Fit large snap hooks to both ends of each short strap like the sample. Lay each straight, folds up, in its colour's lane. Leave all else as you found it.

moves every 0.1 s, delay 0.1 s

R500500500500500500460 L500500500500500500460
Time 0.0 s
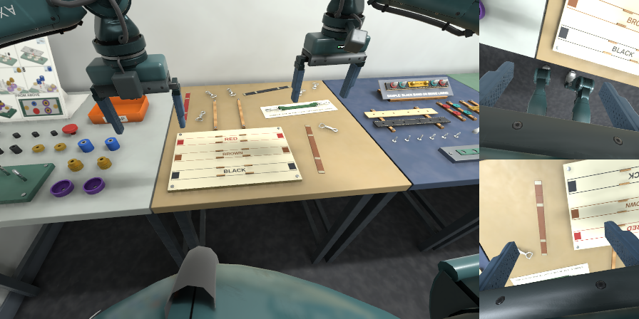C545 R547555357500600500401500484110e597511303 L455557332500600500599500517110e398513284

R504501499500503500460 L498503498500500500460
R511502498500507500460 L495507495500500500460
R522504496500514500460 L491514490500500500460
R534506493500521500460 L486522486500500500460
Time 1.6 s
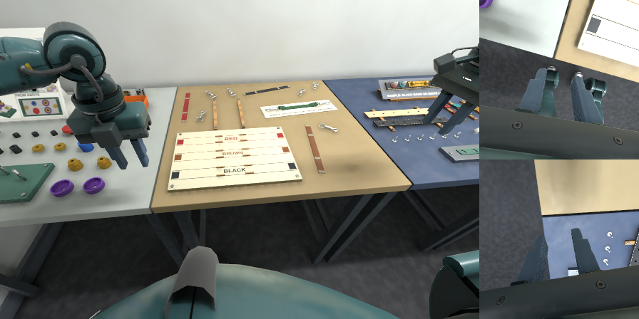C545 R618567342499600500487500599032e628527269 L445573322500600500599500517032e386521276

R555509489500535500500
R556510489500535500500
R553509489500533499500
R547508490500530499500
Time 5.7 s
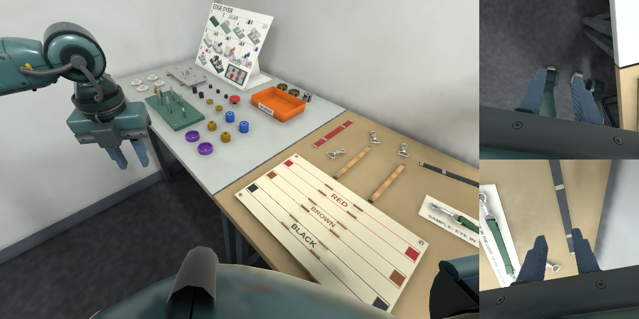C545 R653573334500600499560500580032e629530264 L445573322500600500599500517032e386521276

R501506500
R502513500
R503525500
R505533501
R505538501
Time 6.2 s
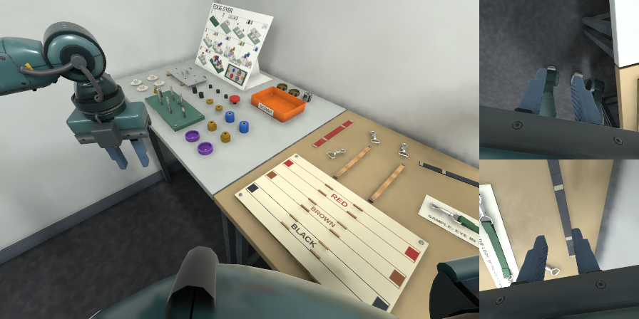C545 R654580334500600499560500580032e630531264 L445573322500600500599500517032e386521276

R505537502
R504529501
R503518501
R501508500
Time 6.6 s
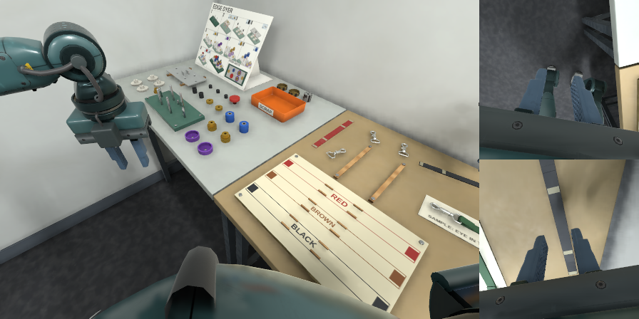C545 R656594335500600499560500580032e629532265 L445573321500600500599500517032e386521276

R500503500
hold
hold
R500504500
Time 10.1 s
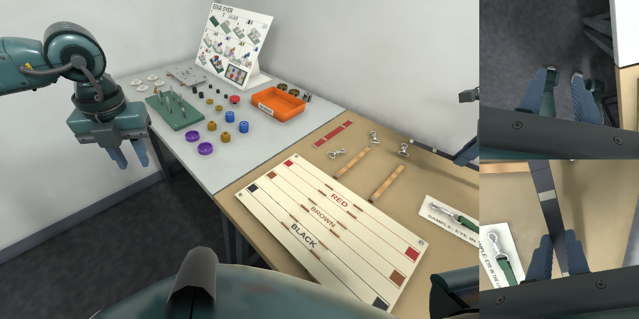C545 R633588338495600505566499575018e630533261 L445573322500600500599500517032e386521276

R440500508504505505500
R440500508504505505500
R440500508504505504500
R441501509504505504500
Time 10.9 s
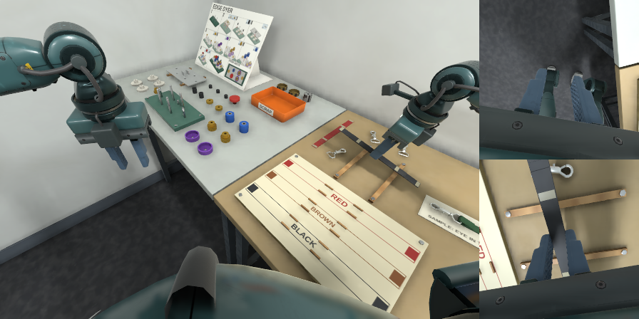C545 R585590345486597517576500566018e627530271 L445573322500600500599500517032e386521276

R475512504502502502500
R486508502
hold
R499501500
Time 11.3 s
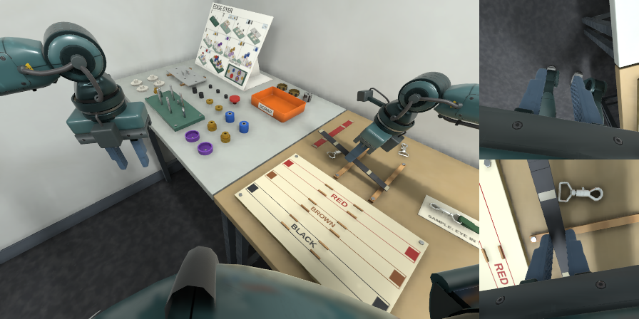C545 R576594347484597520577500563018e626530274 L445573322500600500599500517032e386521276

hold
hold
R501505499500501500500
R502511498
R503516497
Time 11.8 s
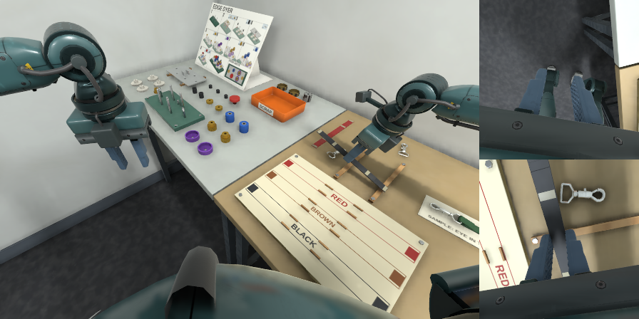C545 R576596346484597520578500563018e626531274 L445573322500600500599500517032e386521276

R504516496
R505512494
R506507492
R505503493
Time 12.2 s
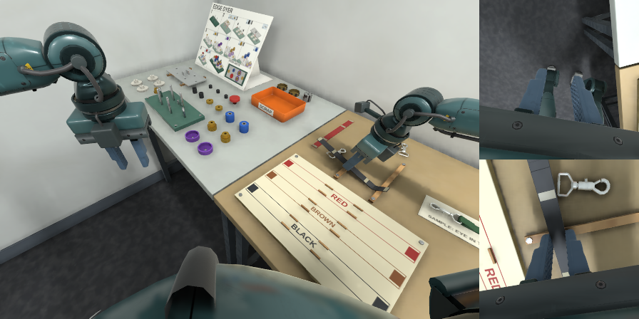C545 R577601345484597520578500563018e627532272 L445573322500600500599500517032e386521276

R504500495500500500500
R501493499
R501488499498500499500
R505487495494500496500
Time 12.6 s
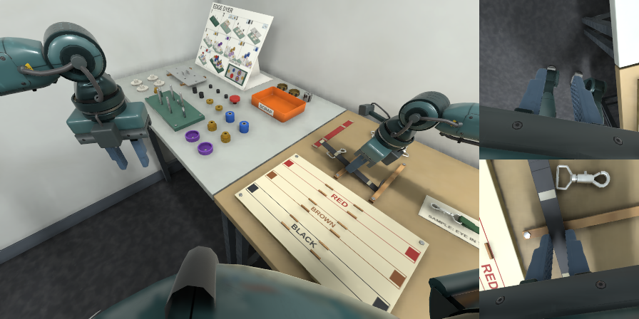C545 R578600343484596520578500563018e627532271 L445573321500600500599500517032e386521276

R509490490491500493500
R513495484488500490500
R517499479486500488500
R519500478485500488500
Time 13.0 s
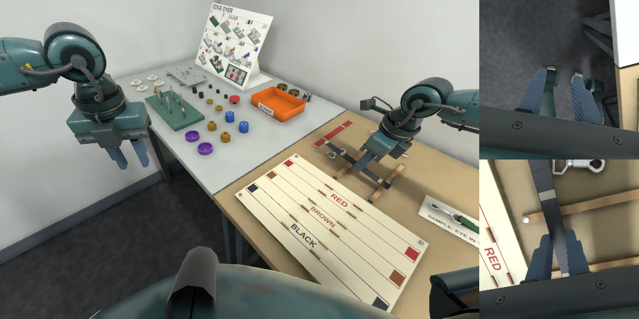C545 R583596338494600507578500563018e626531273 L445573322500600500599500517032e386521276

R518500478485500488500
R517500479486500488500
R515502482488500489500e496495507
R509508489491500493500
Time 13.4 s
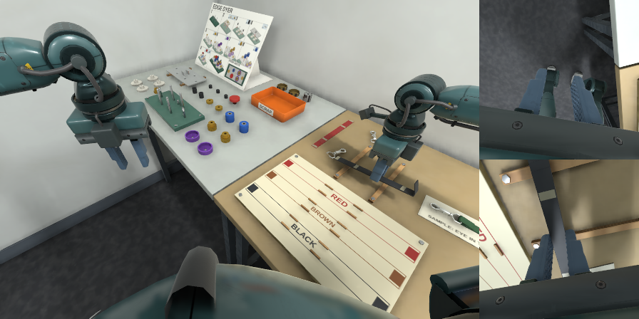C545 R590596329511598486578500563018e625530276 L445573322500600500599500517032e386521276

R503512497495500496500
R498513503
R495511506
R494506507
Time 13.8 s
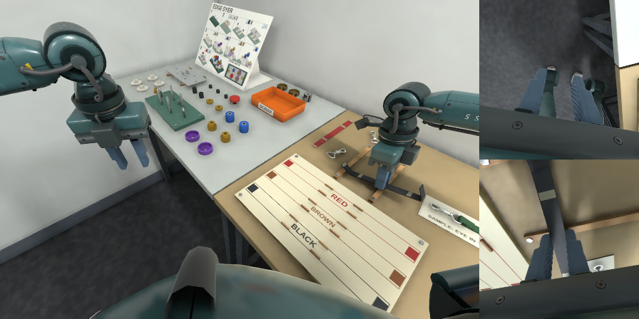C545 R591601328516597480578500563018e623529280 L445573322500600500599500517032e386521276

R495502506
R497496504
R498492500
R494488496503500502500
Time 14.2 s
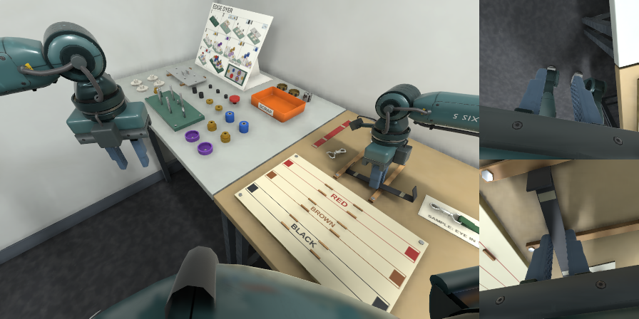C545 R589601330517596479578500563018e622529281 L445573322500600500599500517032e386521276

R488487491506500505500
R477492487509500508500
R467499484512500510500
R460502481511500509500
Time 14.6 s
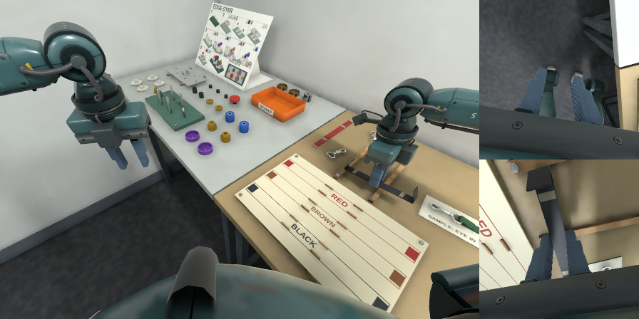C545 R582597326509599490578500563018e626530274 L445573322500600500599500517032e386521276

R458501478508500508500
R457501475504500505500
R456500472e493495515
R455500471e487493525
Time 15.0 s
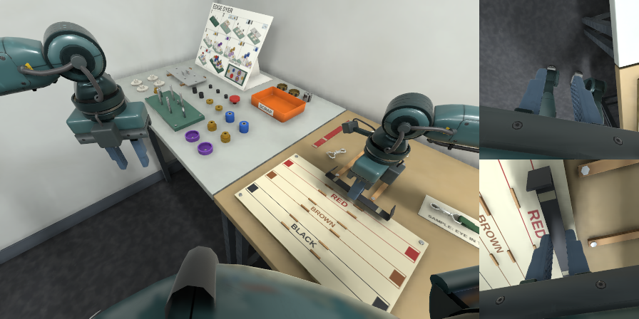C545 R565598317500600500578500563018e625530276 L445573322500600500599500517032e386521276

R456500471e483492530
R456501471
R456500471
R460502473
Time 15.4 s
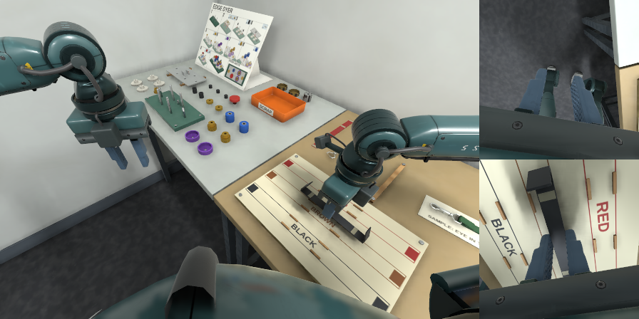C545 R546598305500600500578500563018e616528290 L445573322500600500599500517032e386521276

R467505477
R479508486
R490508494e490500510
R498506499
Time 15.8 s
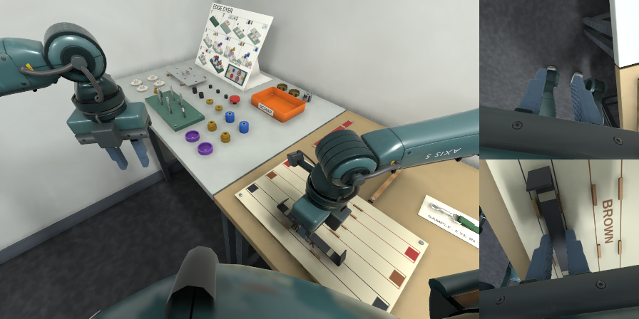C545 R535600296500600500578500563018e607528299 L445573321500600500599500517032e386521276

hold
hold
hold
R500501501
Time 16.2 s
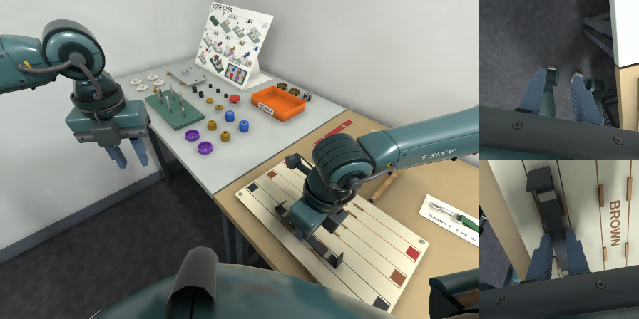C545 R534600296500600500578500563018e607527299 L445573322500600500599500517032e386521276

R499502501
R499504500
R500506500
R500506500
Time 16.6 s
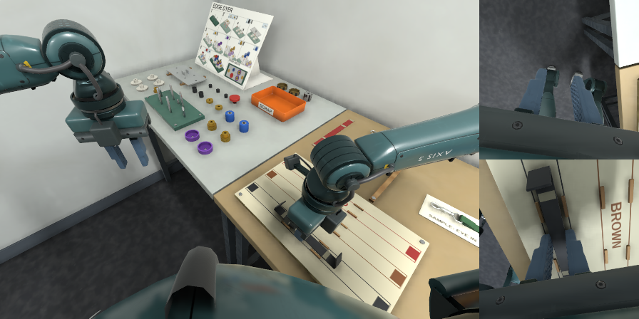C545 R534602297500600500578500563018e607528300 L445573322500600500599500517032e386521276

R500505500
hold
hold
R500503500500499500514
hold
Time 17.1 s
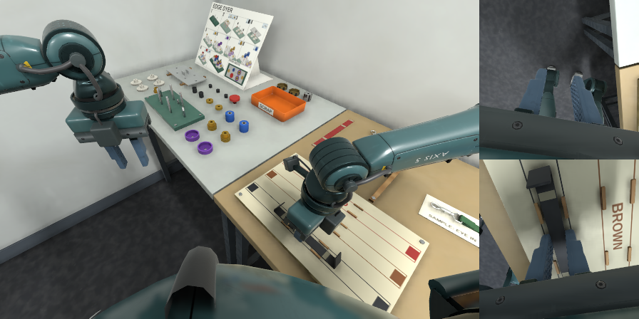C545 R534602297500600500578500563018e606528300 L445573322500600500599500517032e386521276

hold
hold
hold
hold
hold
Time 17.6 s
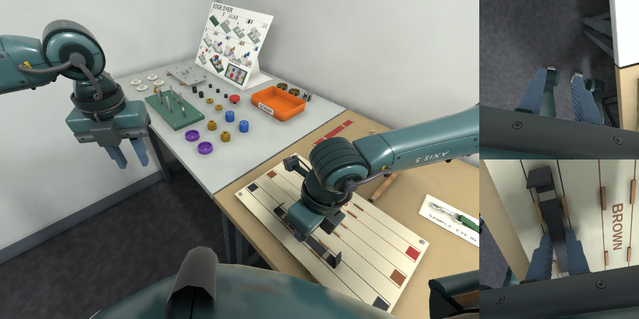C545 R535602297501600500578499563025e607528300 L445573322500600500599500517032e386521276

hold
R497501497
R498496497
R501487501500499500500
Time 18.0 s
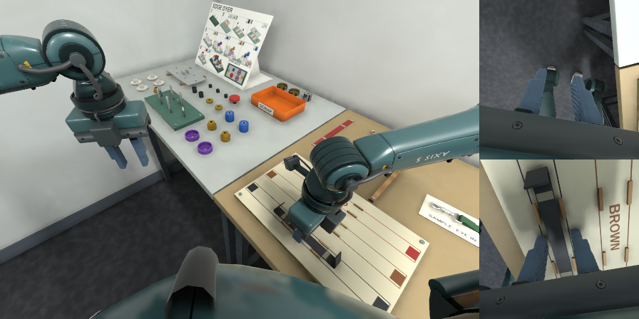C545 R534602297500600500577500563032e606528300 L445573322500600500599500517032e386521276

R505477505500497500500
R511473512500491500500
R519473520500485499500
R527478529499479499500
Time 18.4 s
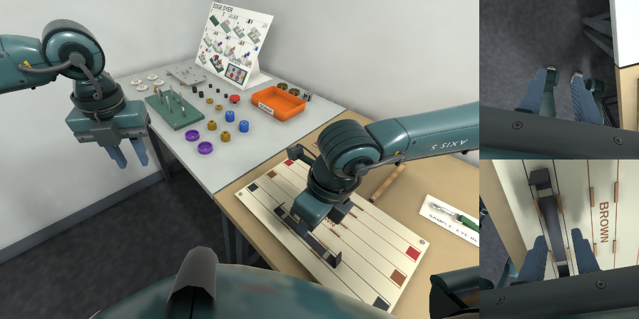C545 R537593300500600500572500570032e612524294 L445572322500600500599500517032e386521276

R534485536499474499500e519498476
R538492540499471498500
R540497542500469497500
R541500543500468497500
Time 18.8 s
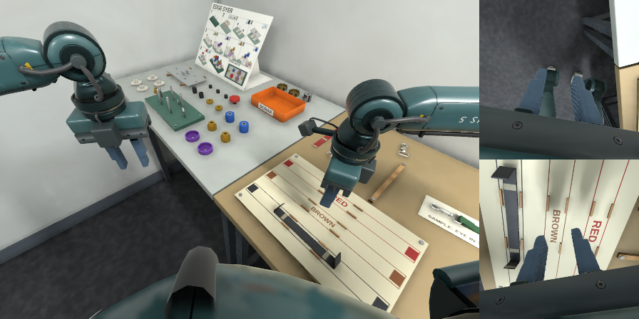C545 R552588315502600499542500591032e619525285 L445573322500600500599500517032e386521276

R541500544500468498500
R541500543500468498500
R540500543500468497500
R540500544501467497500
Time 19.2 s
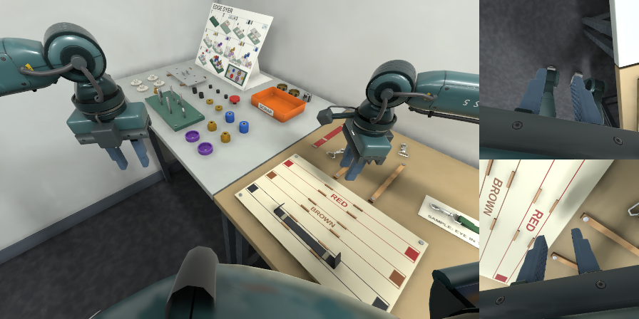C545 R569588333505600500498500600032e621527283 L445573322500600500599500517032e386521276

R540500545501467497500e497497504
R540500544501468498500e495496507
R539499544502468498500
R539500544502468498500
